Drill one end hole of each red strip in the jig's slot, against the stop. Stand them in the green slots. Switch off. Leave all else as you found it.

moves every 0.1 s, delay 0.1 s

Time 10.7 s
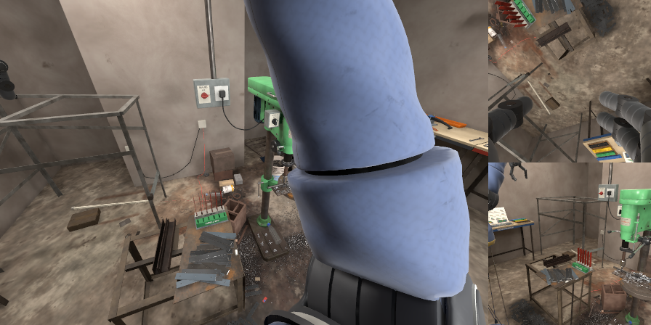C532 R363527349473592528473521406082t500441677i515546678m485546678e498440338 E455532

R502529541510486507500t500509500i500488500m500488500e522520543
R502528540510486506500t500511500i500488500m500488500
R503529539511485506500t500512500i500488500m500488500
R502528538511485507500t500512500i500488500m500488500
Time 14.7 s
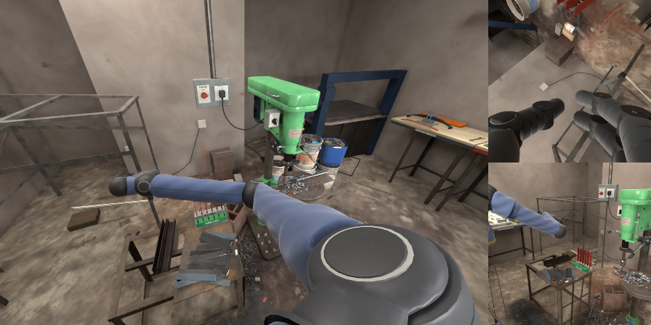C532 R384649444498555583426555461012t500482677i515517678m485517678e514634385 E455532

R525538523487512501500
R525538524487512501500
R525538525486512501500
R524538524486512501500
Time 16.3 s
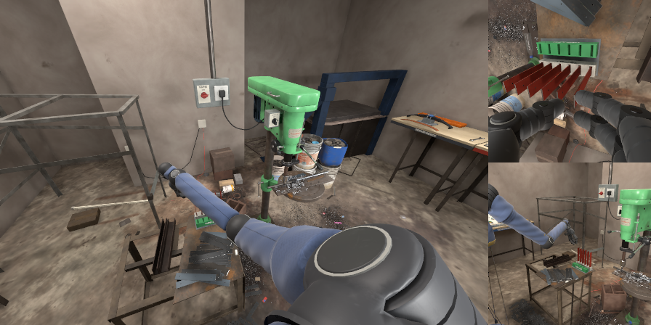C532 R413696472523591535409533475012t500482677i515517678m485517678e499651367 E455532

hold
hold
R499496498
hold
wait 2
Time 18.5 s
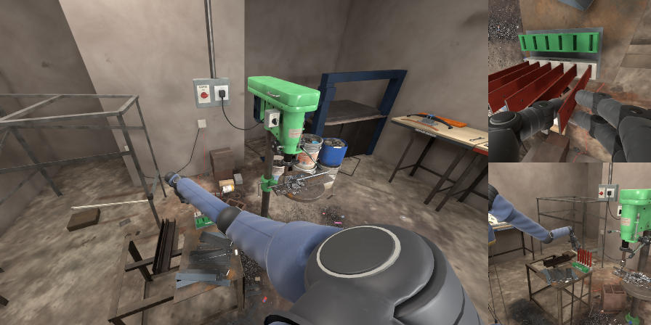C532 R413720482525591533409533476012t500482677i515517678m485517678e490643370 E455532

Rt500505500
Rt500505500i500495500m500495500
Rt500505500i500495500m500495500
Rt500505500i500495500m500495500
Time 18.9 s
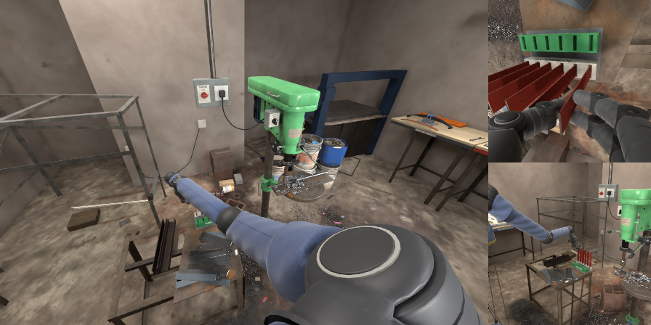C532 R413720482525591533409533476004t500486677i515513678m485513678e490643370 E455532

Rt500501500i500499500m500499500
Rt500511494i500492496m500492496
Rt500522488i500484492m500484492
Rt500529482i500477488m500478488
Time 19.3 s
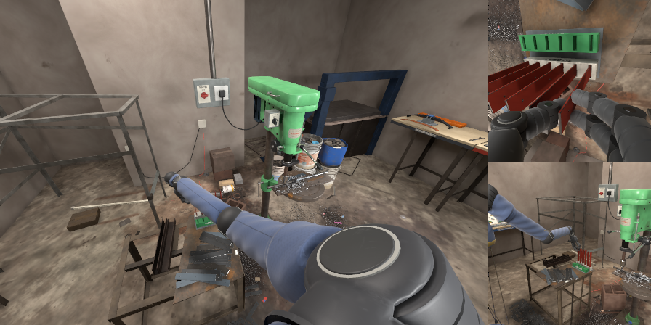C532 R413720482525591532409533476000t500488677i515511678m485511678e490643370 E455532

Rt500528484i500478489m500479489
Rm500479490
hold
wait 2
R500495498499499502500
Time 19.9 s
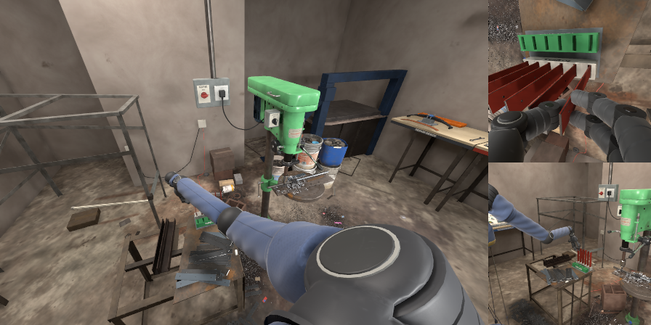C532 R413720482524591532409533476000t500489676i515510677m485510677e491644370 E455532

R501492499498498505500
R502489499497497509500
R502486499496497513500
R502484498496496515500
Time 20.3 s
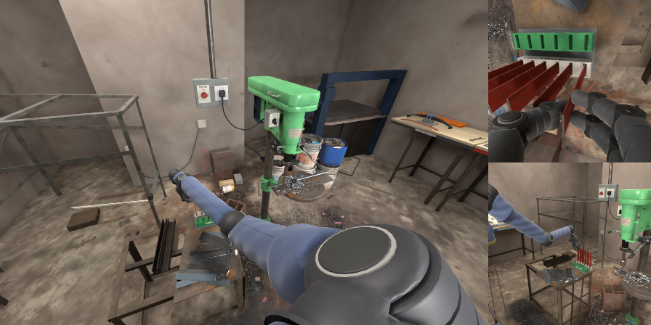C532 R413717482511595528406519472000t500490675i515510677m485510677e494649366 E455532

R503481498496495515500
R505479493498494513500e500520479
R507479485502494511500
R511480474506492507500t500525486i500477489m500478489
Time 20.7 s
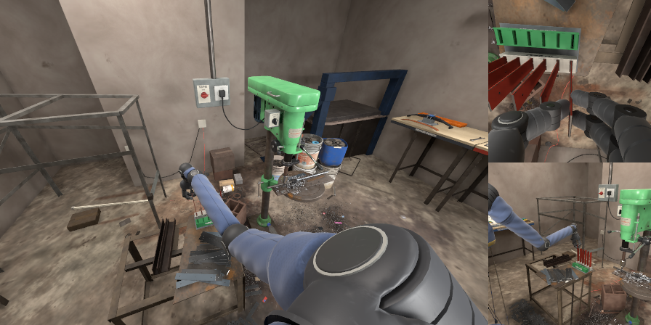C532 R415709479489596526407499463000t500491675i515510677m485510677e496660355 E455532

R515480465509490504500
R520484460510489501500
R525488460511489499500
R534492468513490498500
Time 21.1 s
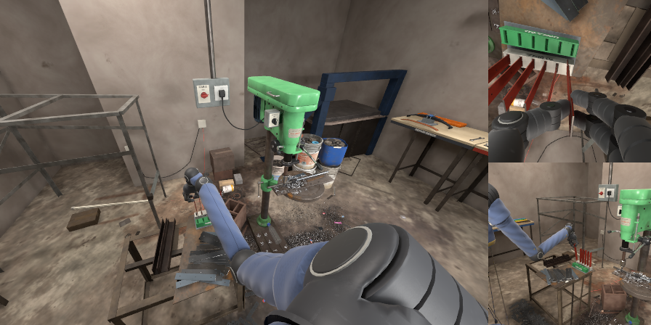C532 R423702465481591537414502450000t500491675i515510678m485510678e508676339 E455532

R542496476514490496500
R549499484514491495500
R552500488514492495500
R554501490515492495500e587503491
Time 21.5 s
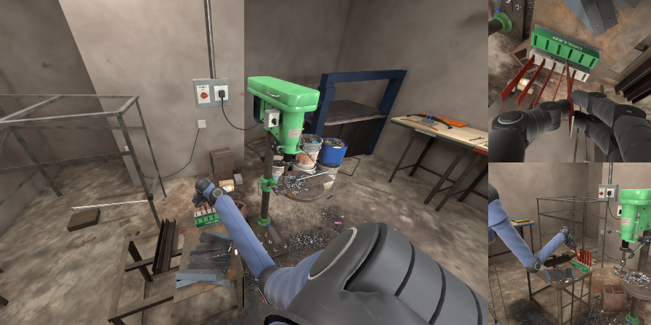C532 R443701458480583553421519441000t500491675i515510678m485510678e538684331 E455532

R554501489515491495500
R552501489515491495500e591489492
R553501490515492495500e588484490
R553501490515492496500e589476492
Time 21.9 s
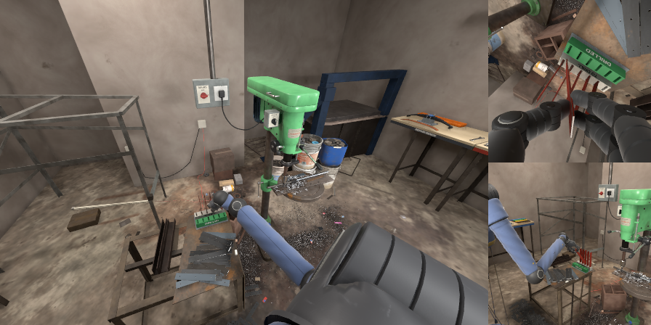C532 R465702454479571567431537438000t500491675i515510678m485510678e576680328 E455532

R553501489515492496500e589466496
R554501490516492495500e585460496
R554501490516492495500t500524487i500477488m500477488e575459491
R554501490516492495500e566461487
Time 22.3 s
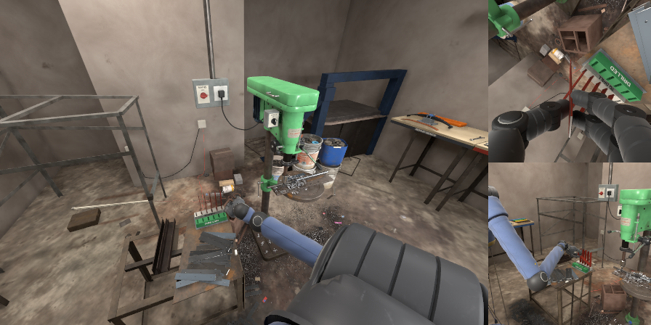C532 R488703451474557578441555440000t500491675i515510677m485510678e611664325 E455532

R554500489516492495500e558463483
R555501490516492495500e552465480
R555501491516492495500e545468478
R556502491516492495500e540469477
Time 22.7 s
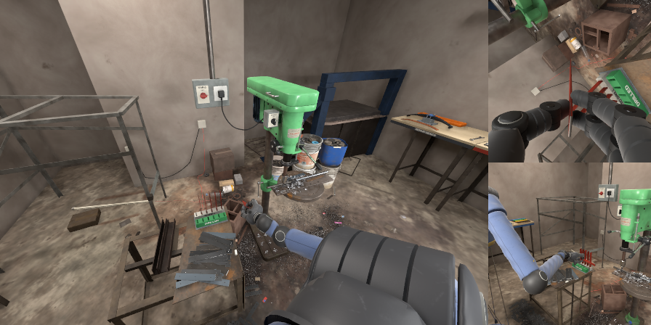C532 R511703447467541585453571448000t500491675i515510677m485510677e634649318 E455532

R555501491516493495500e534471478
R554501490516493495500
R554501490516493495500
R555501491516492495500
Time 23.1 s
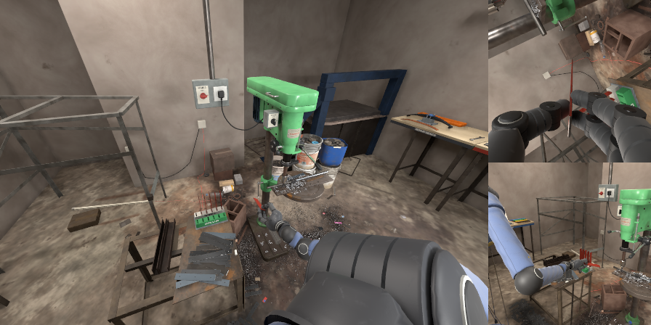C532 R534704444459524588464584460000t500491675i515510677m485510677e648636309 E455532

R555501491516492495500
R554502492516493495500
R553503492516493495500
R549503496516495494500
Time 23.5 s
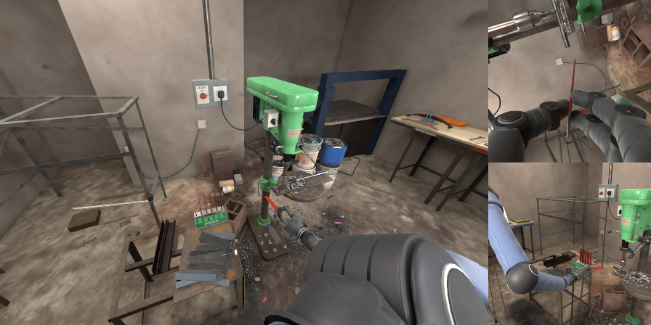C532 R557705441450508586475594476000t500491675i515510677m485510677e655627304 E455532

R543503501515498493500
R534505508513503492500
R528507513512507491500
R523508516512509490500
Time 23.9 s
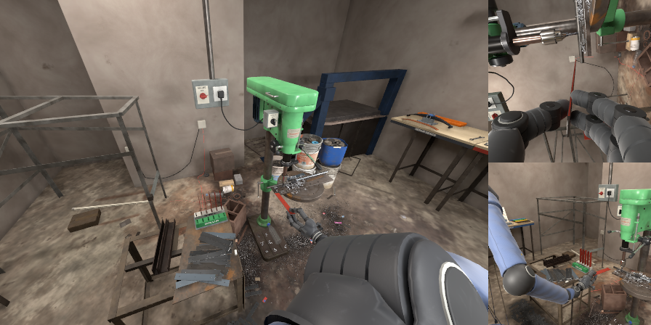C532 R573708444452498588486599495000t500491675i515510677m485510677e654631301 E455532

R520507515511509491500
R515505512508507493500
R510503509505506495500
R506501505503504497500
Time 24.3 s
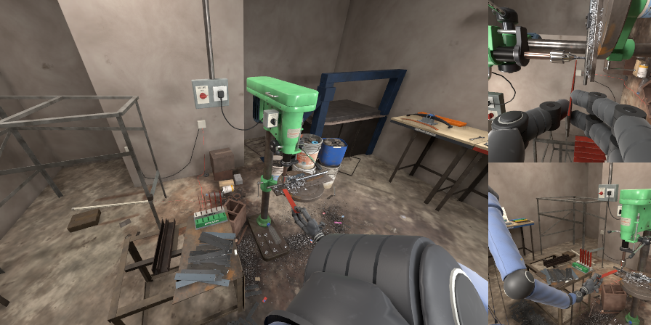C532 R580710450460492591498600508000t500491675i515510677m485510677e648638301 E455532

hold
hold
Rt500523487i500476487m500477488
R499498499501500500500
hold
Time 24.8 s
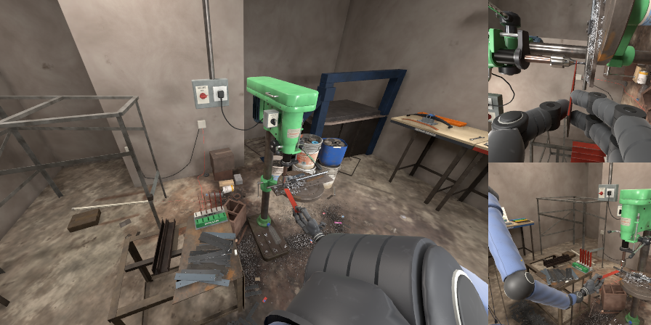C532 R581711450462491592499600509000t500491675i515510677m485510677e648639301 E455532

R499500503500500500500
R500503509497501498500
R500507511496502497500
R500510506
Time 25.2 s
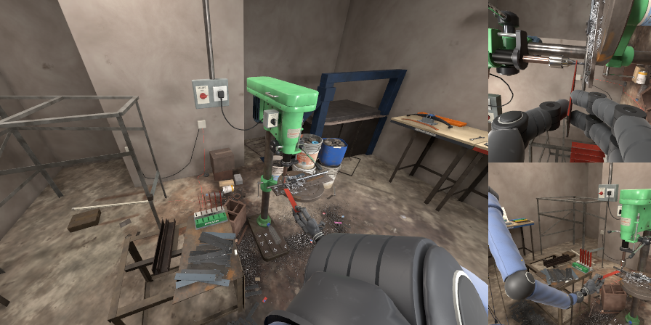C532 R581712453462494592501600506000t500491675i515510677m485510677e648639304 E455532

R500512500
R500512498500500499500
R499509499
R498506500499500500500
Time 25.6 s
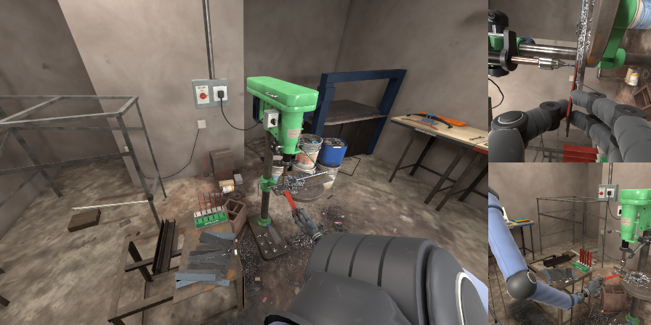C532 R581718453463496593502600505000t500491675i515510677m485510677e645642304 E455532

R498504499
R499502500499498500500
R504500503500494499500
R514498510500489499500
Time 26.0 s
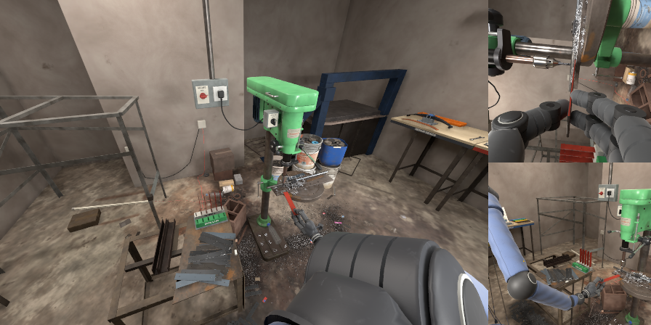C532 R581720454461498592502600503000t500491675i515510677m485510677e645641305 E455532

R519499515500487500500
R516499519500488501500
R509500521500491502500
R501499522501495503500
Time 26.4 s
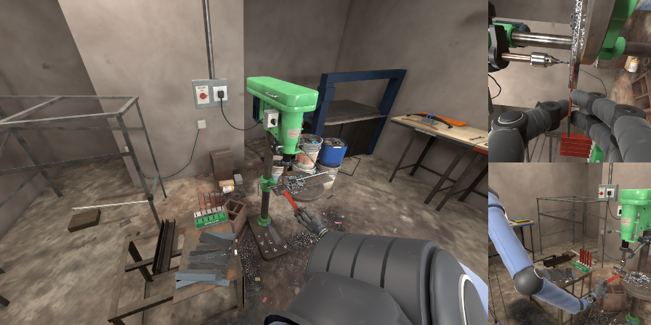C532 R587721460446497584500600504000t500491675i515510677m485510677e643639314 E455532

R496500520501499503500
R494500517
R495499514500501501500
R497498510
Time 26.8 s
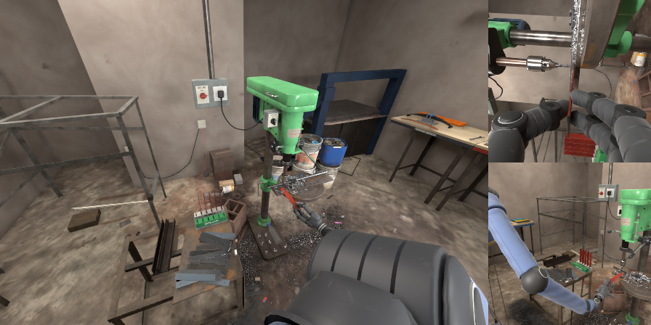C532 R586721469444494583497600505000t500491675i515510677m485510677e638644319 E455532

R499498506500500500500
hold
hold
hold
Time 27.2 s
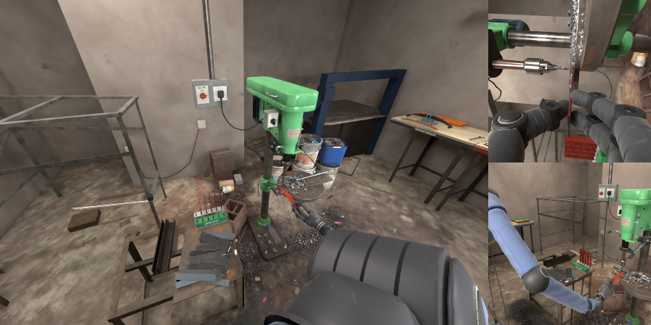C532 R585722471444494583496600504000t500491675i515510677m485510677e637644320 E455532

R499498499
hold
hold
hold
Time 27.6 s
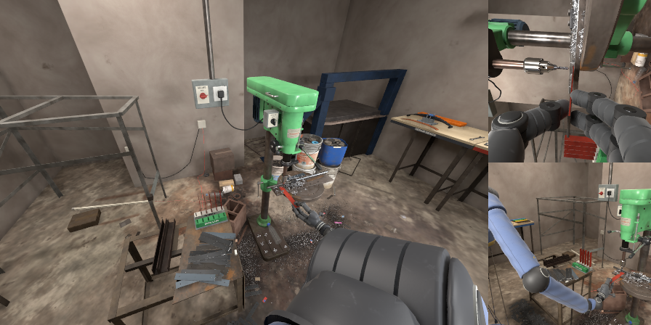C532 R585722470444495583497600504000t500491675i515510677m485510677e637644320 E455532

R500498499t500523488i500476487m500476488
hold
R499498499
hold
